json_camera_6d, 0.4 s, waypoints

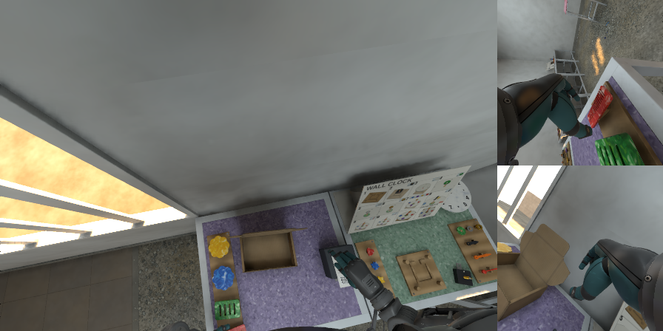R 283 310 693, -33 -13 94, -47 -84 -28, 28, tips 15 17 124, 15 77 125, 6 43 75, -10 40 66. L -67 621 749, 68 3 74, -33 -88 34, 41, tips 14 -9 125, 15 -85 125, 6 -43 74, -10 -41 66. Base. Head -11 69. Camera 989, 0 -36 -93
{"right": {"position": [0.283, 0.310, 0.693], "rotation": [-0.820, 0.531, -0.214, -0.471, -0.838, -0.276], "gripper": 0.028, "thumb": [0.015, 0.017, 0.124], "index": [0.015, 0.077, 0.125], "middle": [0.006, 0.043, 0.075], "ring": [-0.010, 0.040, 0.066]}, "left": {"position": [-0.067, 0.621, 0.749], "rotation": [-0.656, 0.476, 0.585, -0.334, -0.879, 0.341], "gripper": 0.041, "thumb": [0.014, -0.009, 0.125], "index": [0.015, -0.085, 0.125], "middle": [0.006, -0.043, 0.074], "ring": [-0.010, -0.041, 0.066]}, "base": [0.000, 0.000, 0.000], "head": [-0.199, 1.200]}

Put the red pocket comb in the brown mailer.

{"right": {"position": [0.283, 0.310, 0.693], "rotation": [-0.820, 0.531, -0.214, -0.471, -0.838, -0.276], "gripper": 0.027, "thumb": [0.015, 0.017, 0.124], "index": [0.015, 0.077, 0.125], "middle": [0.006, 0.043, 0.075], "ring": [-0.010, 0.040, 0.066]}, "left": {"position": [-0.066, 0.634, 0.781], "rotation": [-0.655, 0.480, 0.583, -0.339, -0.877, 0.341], "gripper": 0.041, "thumb": [0.015, -0.009, 0.125], "index": [0.015, -0.086, 0.125], "middle": [0.006, -0.043, 0.075], "ring": [-0.010, -0.040, 0.066]}, "base": [0.000, 0.000, 0.000], "head": [-0.199, 1.200]}
